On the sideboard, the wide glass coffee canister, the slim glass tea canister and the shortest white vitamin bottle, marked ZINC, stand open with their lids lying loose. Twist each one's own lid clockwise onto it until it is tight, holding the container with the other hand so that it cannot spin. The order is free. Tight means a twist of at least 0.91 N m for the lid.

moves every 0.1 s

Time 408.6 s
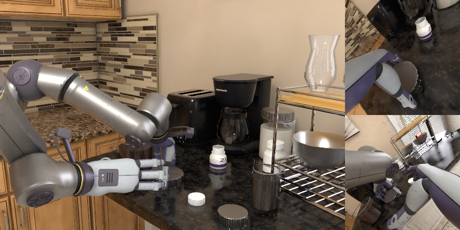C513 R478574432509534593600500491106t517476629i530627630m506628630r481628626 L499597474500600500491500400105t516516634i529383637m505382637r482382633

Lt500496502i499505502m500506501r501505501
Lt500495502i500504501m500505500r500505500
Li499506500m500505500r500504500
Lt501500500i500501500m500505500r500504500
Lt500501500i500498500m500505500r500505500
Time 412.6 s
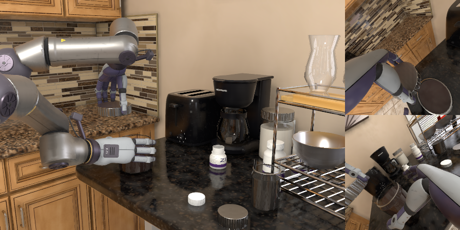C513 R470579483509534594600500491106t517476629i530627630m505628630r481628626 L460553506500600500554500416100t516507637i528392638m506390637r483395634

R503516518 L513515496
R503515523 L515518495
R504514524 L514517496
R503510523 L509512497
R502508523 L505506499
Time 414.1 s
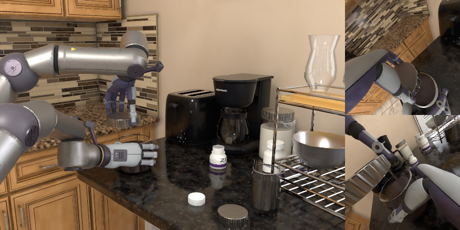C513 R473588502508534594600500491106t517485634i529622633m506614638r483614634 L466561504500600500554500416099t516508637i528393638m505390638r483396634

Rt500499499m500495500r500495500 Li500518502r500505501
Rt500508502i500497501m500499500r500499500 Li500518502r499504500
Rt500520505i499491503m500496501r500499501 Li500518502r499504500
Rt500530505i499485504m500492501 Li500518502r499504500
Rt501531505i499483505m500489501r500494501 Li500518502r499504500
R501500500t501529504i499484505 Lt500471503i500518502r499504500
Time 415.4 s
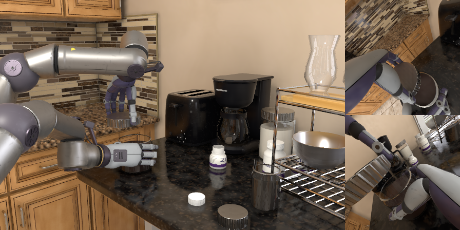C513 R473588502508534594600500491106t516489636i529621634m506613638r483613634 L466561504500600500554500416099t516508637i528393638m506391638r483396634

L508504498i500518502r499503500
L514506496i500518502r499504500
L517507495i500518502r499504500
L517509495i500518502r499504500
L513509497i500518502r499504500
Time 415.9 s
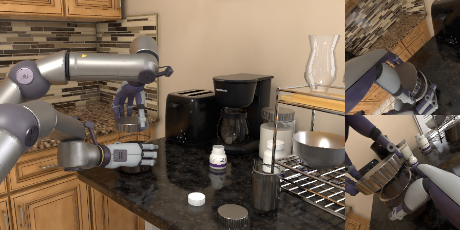C513 R473588502509534594600500491106t516489636i529621634m505613638r483613634 L474564502500600500554500416099t516508637i528393638m505391638r483396634

L508509498i500518502r499505500
L503508499i500518502r499505500
L501507500i500518502r499505501
L500505500i500518502r499505501
Li500518502r499505501
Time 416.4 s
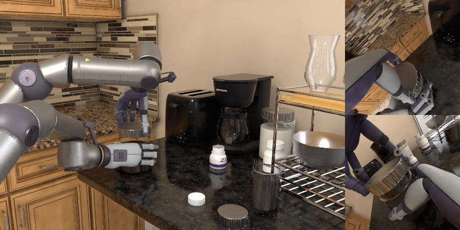C513 R473588502508534594600500491106t516489636i529621634m506613638r483613634 L475568501500600500554500416099t516508637i528393638m505391638r483396634

Li500518502r499504500
Li500518502r499503500
Li500518502r499503500
Li500518502r499504500
L500503500i500518502r499504500
L500507500i500518502r499504500
Rt501528503i499483504r500493502 L500509500i500518502r499505500
L500508500500501500500i500518502r499505501
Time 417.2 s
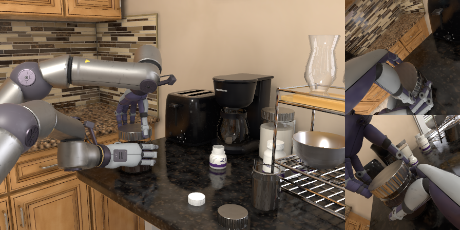C513 R473588502509534594600500491106t516490636i529620634m506613638r483613634 L475570501500600500554500416099t516508637i528393638m505391638r483396634

L500504500500508500500i500518502r499505501
L501502500500516500500i500517502r499505501
L502502499500522500500i500517502r499504500
L502502498501525500500t500471504i501517502r499503500
L501502498501527500500i501517502r499503500
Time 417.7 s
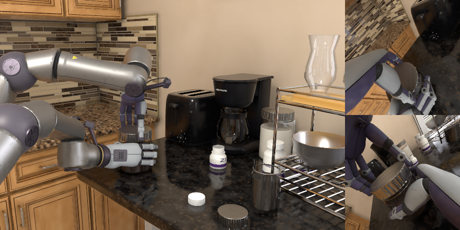C513 R473589502509534594600499491106t517491636i529620633m505613638r483613634 L475571501500600500527500404100t516508637i528393639m505391638r483396634

L501502498500528500500i501517502r499504500
L501502498500528500500i501516502r499504500
L501502498501528500500i501516502r499504500
Rt499525504i499483505r500493501 L501502498501528499500i501516502r499504501
L501502498501528499500t501471504i501517502r499504501
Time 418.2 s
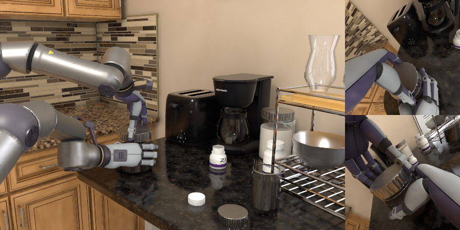C513 R473589502509534594600500491106t517491636i529620633m505613638r483613634 L476571500500600499476499403100t516509637i528393639m506391638r483396634

Ri500483505r500493501 L500502498501528500500i501516502r499504501
Ri500484504r500494501 L500502498501528500500i501516502r499503500
Ri500484504 L500502498501528499500i501516502m499512500r498503500
Ri500484504r500493501 L500502499501528499500i501517502m499512500r498503500
Ri500484504r500493501 L500502499501528500500i501517502r498504500
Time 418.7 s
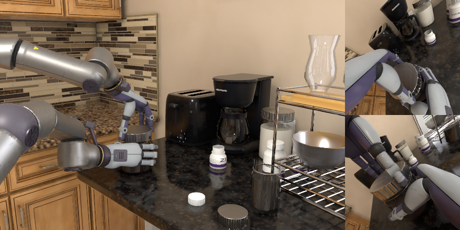C513 R473588502509534594600500491106t516489636i529620634m506613638r483613634 L475571499499600500432499427100t516509637i528393639m505391638r483396634

Ri500485504r500493501 L500502499501528500500i501516502r498504500
Rt501527504i500485504r500493501 L500502499500528499500i501516502r498504500
Ri500485504r500493501 L499503499500528499500i501516502r498504500
Ri500485504 L499503499501528500500t502471504i501516502r498504501
Ri500485504r500492502 L499503499501528500500i501516501m499512500r498504501
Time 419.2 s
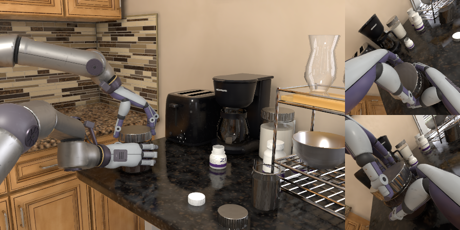C513 R473588502509534594600500491106t516489636i529620634m505613638r483613634 L475571499499600500405499470100t516509637i528393639m505391638r483396634

Ri500485504r500492502 L499503499500527499500i501516502r498504500
Ri500485504r500492502 L499503499500528499500i501516502r498503500
Ri500485505r500493501 L499503499500528500500i501516502m499512500r498503500
Ri500485505r500493501 L499503499500528500500t500471504i501517502r498504500
Ri500484505r500493501 L499503499499528500500i501516502r498504500
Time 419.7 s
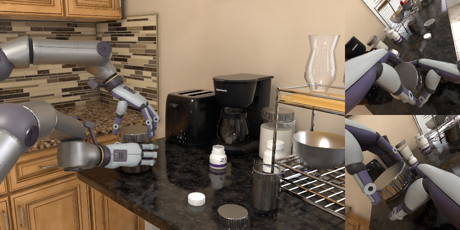C513 R473588502509534594600500491106t516489636i529621634m506613638r483613634 L474571498499600501402499520100t517509637i528393639m505391638r483397634

Ri500483505r500493501 L499504499499527500500i501516502r498504500
Ri500483505r500493501 L499504499499525500500i501516502r498504500
Ri500483505r500493501 L499504499499521500500t500478504i501512502m499509501r499503500
Ri500483505r500492502 L500504499500512500500t500493502i500504501m500503500r500501500
Ri500483505r500492502 Lt501500500i500499500m500499500r500499500
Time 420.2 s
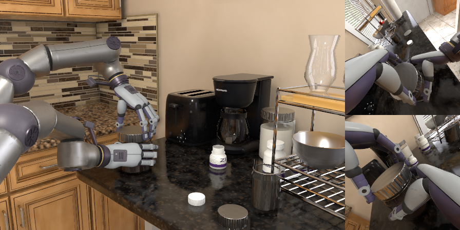C513 R473588502509534594600500491106t516489636i529621634m505613638r483613634 L473571499500600501416500555102t517511636i528393639m505391638r484397634

Rt501526504i500483505r500492502 L500504499499502500500t500500499m500498500r500498500
Ri500483505r500493501 Lt500500499i500498500m500498500r500498500
Ri500483505r500493501 L500502500t500503499m500497500r500497500
Ri500483504r500493501 Lt500503498m500496500r500496500
Ri500483504r500493501 Li500499500m500497500r500497500
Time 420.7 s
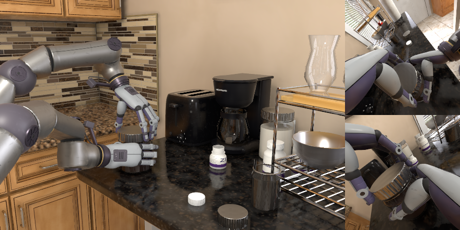C513 R473588502509534594600500491106t516489636i529621634m506613638r483613634 L473572498500600500417500556105t517514635i528390638m506388638r483394634

Ri500483504r500493501 Lt500499500i500498500
Ri500484504r500493501 Lt500498501i500498499
Ri500485504r500493502 Lt500496502i500499500
Ri500485504r500492502
Ri500485504r500493502 Li500501500
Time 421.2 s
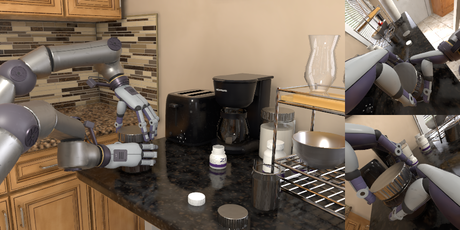C513 R473588502509534594600500491106t516489636i529620634m505613638r483613634 L473572498500600500417500556105t517512635i528388638m506386638r483392634

Ri500485504r500493501
Ri500485504r500494501
Ri500485504r499493501 Lt500498501
Ri500485504r500493501 L500500500500499500500
Ri500485504r500493501 L501500500500494500500
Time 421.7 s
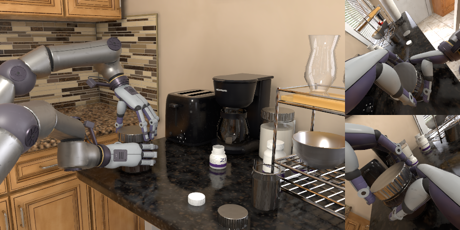C513 R473588502509534594600500491106t516489636i529620634m506613638r483613634 L473572498500600500416500555105t517512635i528388638m506386638r483392634

Ri500485504r500493501 L501500499500488500500t500497501
Ri500485504r500493501 L501500499500482500500
Ri500485504r500493501 L502500499500479499500t501496501
Rt501526504i500485504r500492502 L502499499500478499500
Ri500485504r500492502 L502499499500477499500t502496501
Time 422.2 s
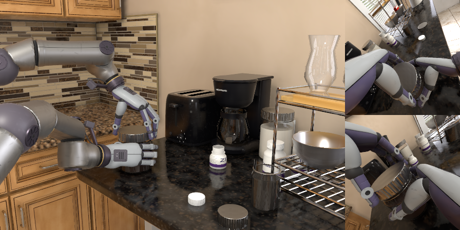C513 R473588502508534594600500491106t517489636i529620634m506613638r483613634 L474572498500600499403500522105t516512635i528388638m506386638r483391634

Ri500485504r499493502 L502499500500477499500t502495501
Ri500485504r499493501 L502499500500477499500
Ri500485504r499494501 L502499500501477500500t502496501
Ri500485504r499494501 L501500500501478500500t502496501
Ri500485504r499493501 L501500500500477500500t502495501
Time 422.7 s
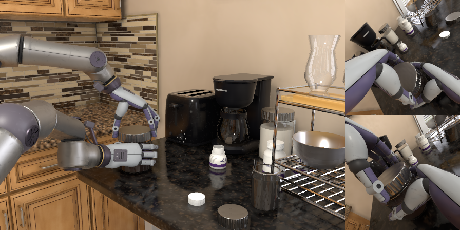C513 R473588502508534594600500491106t517489636i529620634m505613638r483613634 L474572498500600500402499480105t518510636i528388638m505386638r483391634

Ri500485504r499493501 L502500500500477499500t502494501
Ri500485504r499493501 L502499500501478499500t501494501
Ri500485504r499493501 L502499500500478500500t500493502
Ri500485504r499493501 L502499500500477500500t501492502
Ri500485504r499493502 L502500501500477499500t501491502i500502500
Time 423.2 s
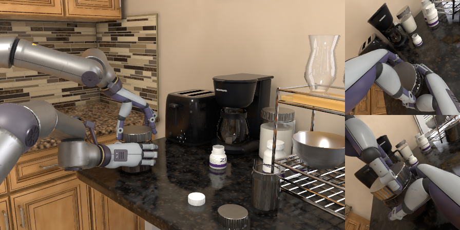C513 R473588502508534594600500491106t517489636i529620634m505613638r483613634 L475572499500600500419500441103t517506637i528387638m506386638r483391634

Ri500485504r499492502 L501500501500478499500
Ri500485504r499492502 L501500501500477500500i500503501
Rt499525503i500485504r499493501 L501500502500477500500i499507502
Ri501485504r499493501 L501500502500477500500i499509503
Ri501485504r499493501 L500501502500477500500i499508502
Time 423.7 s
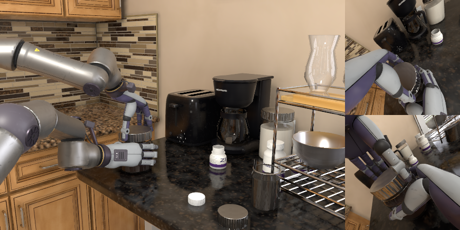C513 R473588502508534594600500491106t517490636i529619634m505612638r483613634 L475572499501600500446500416101t517505637i528389638m505386638r483391634

Ri501484504r499493501 L500501501500477501500i499509502
Ri501484504m500488500r499492502 L500501502499477501500
Ri501484504r499492502 L500501502499477501500t502492501i499510502
Rt500524504i501484505r499492502 L499501501499477500500i499510502
Ri501484505r499493501 L499501501500477500500i499511502
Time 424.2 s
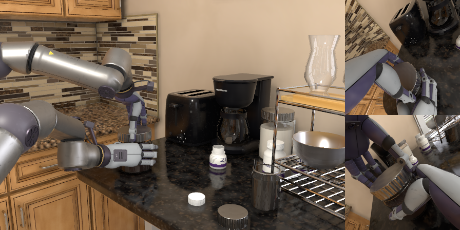C513 R473588502508534594600499491106t516489635i529620634m506612638r483613635 L475572500501600500490500400101t518505637i528389638m506386638r483391634

Ri501484505r499493501 L498501501499477501500i499512503
Ri501485504m500489501r499494501 L499501501499477501500t500491502i499508502m500501500r500502500
Ri501486504m500490501r499494501 L499501500499479500500t498497501i500502501m500504500r500505500
Ri501486504r499494501 L499502500499482500500t498499500i500499500
Rt501527504i501486503r499494501 L498502500499489501500t498498500i500501500m500500499r500499500
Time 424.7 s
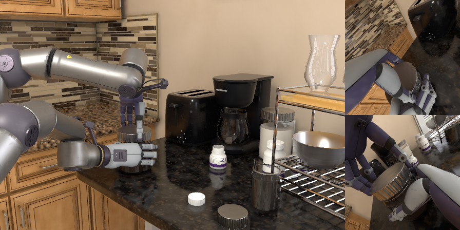C513 R473588502508534594600500491106t516488635i529619634m505612639r483612635 L475572501500600501527501404103t518507637i528386638m505387638r483393634

Ri501486503r499494501 Lt499485502i499510502m500503500
Ri501486503r499494501 L500501499499499500500t500472502i499517504m500507501
Ri501487504r499494501 L500501500t500466501i498520504m500510501r500504501
Rt501525504i501487504r499493501 Lt501468501r500505501
Ri501486504r499493501 L499501500499501500500i498523504m500511501
Rt502525504i501486504r499493501 L499501500499508500500t501468500
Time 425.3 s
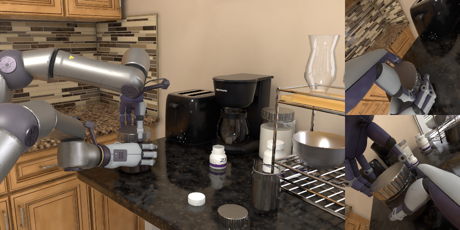C513 R472588502508534594600500491106t516489635i529619634m506612639r483612634 L475571500500600501529500404099t518503637i528387638m506387638r483393634

Ri501486504m499489500r499493501 L500502500499518500500t501468500r500503500
Ri501486504m499489500r499493501 L500502499500529501500
Ri501486504m499489500r499493501 L500502499500537501500
Ri501486504r499493501 L499502499499541500500
Rt500525504i501486504r499493501 L499502499499542500500
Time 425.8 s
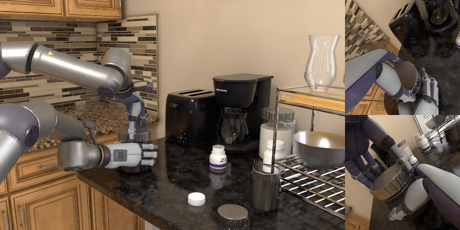C513 R473588502509534594600500491106t518489635i529619634m506612638r483612634 L475572500499600500477500403099t519504637i528388638m505388638r483394634

Ri501486504r499493501 L499503499500542500500
Rt499525504i501486504r499493501 L499503499500542500500
Ri501485504r499493501 L499503499500539500500
Ri501485504r499493501 L499503500500536500500
Ri501486504r499493501 L499504501500535500500
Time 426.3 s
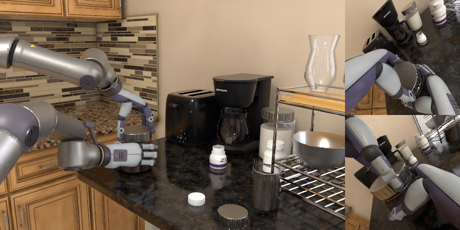C513 R473588502509534594600500491106t518489635i529619634m505612638r483612634 L474572499500600500418500442099t519504637i528388638m505388638r483394634

Rt498525504i501486504r499493501 L499504501500535501500
R500501500i501486504r499493501 L499504501501535501500
Ri501486504r499493501 L499505501500536501500
Ri502486504r499493501 L500505501500538501500
R500502500i502486504r499493501 L500505501500535500500
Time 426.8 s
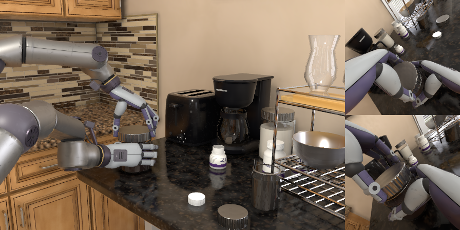C513 R473588502509534594600500491106t517489635i529619634m505612638r483612634 L473572499500600500400500504099t519504637i528388638m505389638r483394634

Ri502486504r499493501 L500505501500528500500i499520503r500501500
Ri502486504r499493501 L501505501500517501500
Rt497525504i502486504r499493501
Ri502486504r499493501
Ri502486504r499493501 Lt498466500i499519503
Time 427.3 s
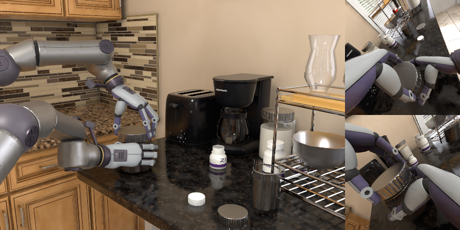C513 R473589502509534594600500491106t517488635i529619634m505612638r483612634 L473572499500600499404501530099t519504637i528389638m505389638r483394634

Ri502486504r499493501 L501505501501502500500
Ri502486504r499493501 L501505501501513501500
Ri502486504r499493501 L501505501501526501500
Ri502486504r499493501 L501505501501532501500
Ri502486504r499493501 L501505501501532501500
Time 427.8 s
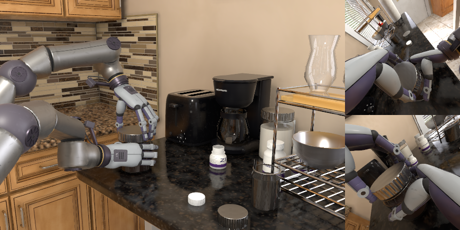C513 R473588502509534594600500491106t517488635i529619634m506612638r483612634 L473572499501600500421501562098t519504637i528389638m505389638r483394634

Ri502486504r499493501 L501506501500521501500
Rt497525504i502486504r499493501 L501506501500509501500
Ri502486504r499493501
Rt497525504i502486504r499493502 L502505500
Ri502486504r499493502
Ri502486504r499493502 Lt499473501i499515503m500507500
